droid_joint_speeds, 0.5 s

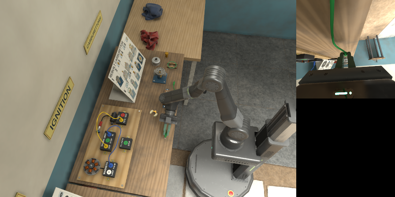R joints 9 38 94 56 68 52, 485 53 53, 5 79 -62, -100 6 0, 11. Torso joints 411. Base. Camera 454 674 1420, 12 -53 -84, -98 -18 -3

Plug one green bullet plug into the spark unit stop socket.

[-0.43, -0.29, 0.10, 0.19, -0.26, 0.12, 1.00, 0.000, 0.000, 0.000, 0.000]
